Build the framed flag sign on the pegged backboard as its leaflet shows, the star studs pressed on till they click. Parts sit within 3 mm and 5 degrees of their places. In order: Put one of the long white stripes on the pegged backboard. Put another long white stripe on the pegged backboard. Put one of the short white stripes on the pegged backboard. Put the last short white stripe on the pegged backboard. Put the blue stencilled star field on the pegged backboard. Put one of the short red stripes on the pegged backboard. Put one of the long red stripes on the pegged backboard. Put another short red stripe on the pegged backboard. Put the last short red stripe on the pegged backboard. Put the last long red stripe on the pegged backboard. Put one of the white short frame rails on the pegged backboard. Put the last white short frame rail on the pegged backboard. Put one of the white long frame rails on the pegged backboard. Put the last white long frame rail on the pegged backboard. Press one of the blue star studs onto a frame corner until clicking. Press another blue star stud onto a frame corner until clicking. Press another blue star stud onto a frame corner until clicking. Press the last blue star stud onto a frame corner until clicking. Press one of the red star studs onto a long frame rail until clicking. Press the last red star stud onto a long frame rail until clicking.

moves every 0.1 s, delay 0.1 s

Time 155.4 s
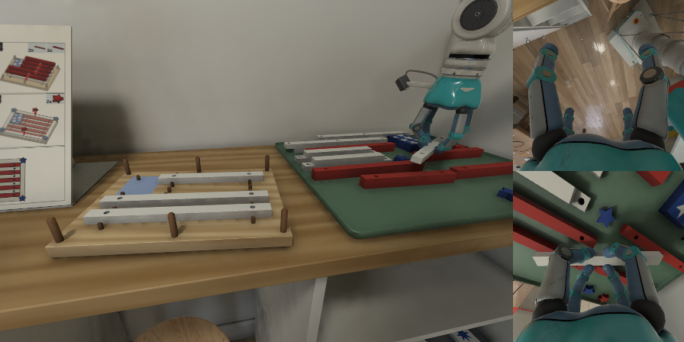C524 R585534356499600506600501500021t500484621i517500622m500518622r482500622e617440302 L410498237500600500579500561126t500573623i573500623m500427623r427500623e370466182 E462524

R455496488499469499500
R456497488499469499500
R457498488499469499500m500465471
R458497488500468498500
R459497488500468498500e488529523
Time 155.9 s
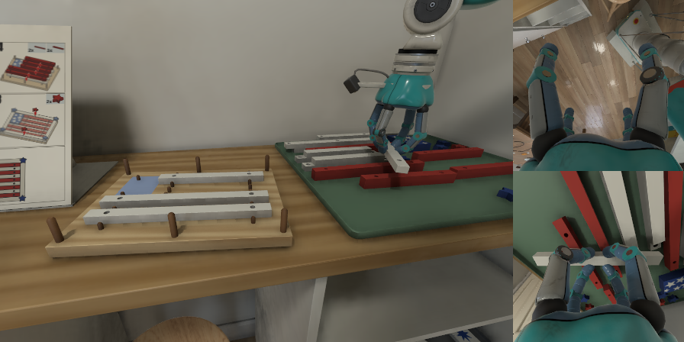C524 R560532350499600504582499557021t500484621i517500622m500518622r482500622e616451310 L410498237500600500579500561126t500573623i573500623m500427623r427500623e370466182 E462524

R458497489499468499500e484528524
R458497489499468499500
R459497488499469499500
R458497488499469499500
R457497488499468499500
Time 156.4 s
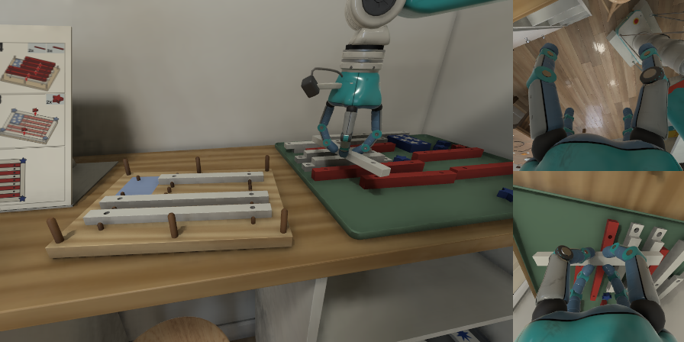C524 R537531344499600502535498594021t500484621i517500622m500518622r482500622e606467323 L410498237500600500579500561126t500573623i573500623m500427623r427500623e370466182 E462524

R456497488499468499500
R455496487499469500500
R453496487500469500500
R450496486500468500500
R448497485499469500500
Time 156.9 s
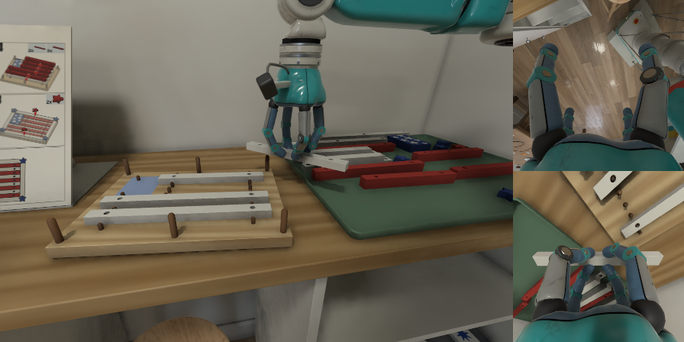C524 R512530338500600500475499597021t500484621i517500622m500518622r482500622e585480335 L410498237500600500579500561126t500573623i573500623m500427623r427500623e370466182 E462524

R448500486499471500500
R450503486500474500500
R459510488500480501500
R470515491500485501500
R484515495500491500500
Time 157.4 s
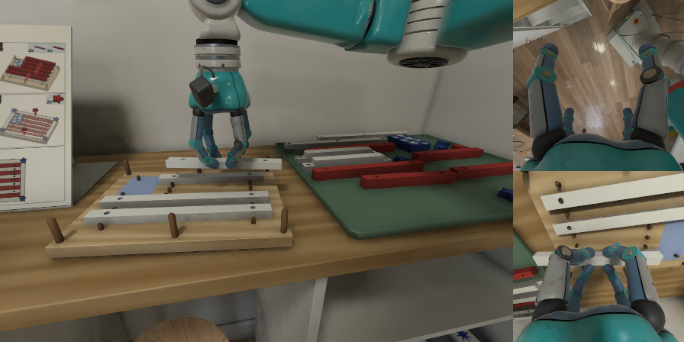C524 R485532331500600499431501572021t500484621i517500622m500518622r482500622e557486338 L410498237500600500579500561126t500573623i573500623m500427623r427500623e370466182 E462524

R495511498500496500500
R500505499
R501501499
hold
Rt500523485i466501475r535501473
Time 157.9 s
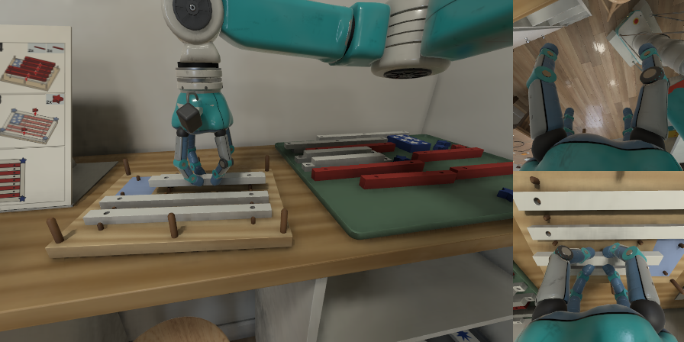C524 R481537330500600499425501566021t500484621i517500622m500518622r482500622e553489337 L410498237500600500579500561126t500573623i573500623m500427623r427500623e370466182 E462524

hold
R501499500500499500500
R501500500
R501502500
R501503499
R500504499
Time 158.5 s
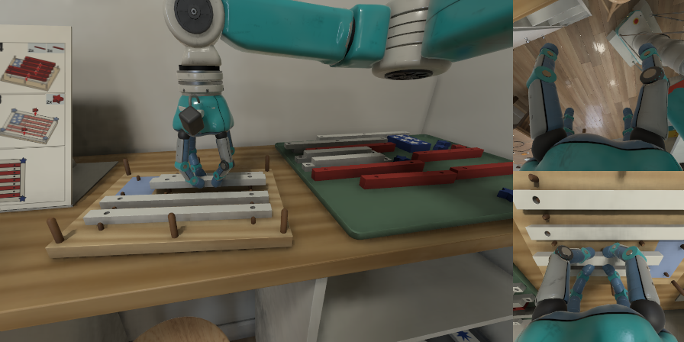C524 R481539330500600499424501565021t500484621i517500622m500518622r482500622e553489337 L410498237500600500579500561126t500573623i573500623m500427623r427500623e370466182 E462524

R500504499
R500504500
R501503500
R501501499
hold
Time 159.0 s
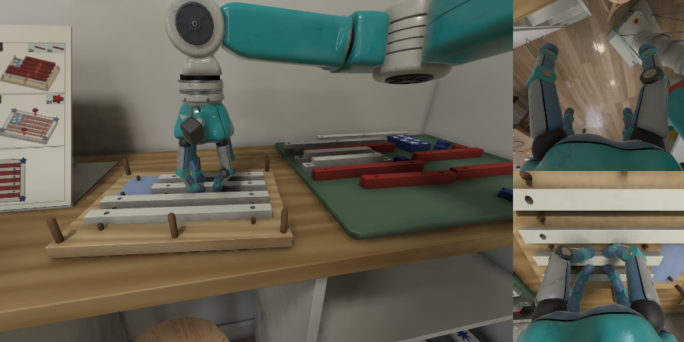C524 R481541330500600499424501565021t500484621i517500622m500518622r482500622e553491337 L410498237500600500579500561126t500573623i573500623m500427623r427500623e370466182 E462524

R500500499499500500500
hold
hold
Rt500518490i473501483m500471480r528501482
Rt500506497i490500495m500489494r511500495
Rt500499500i501500500m500501500r499500500
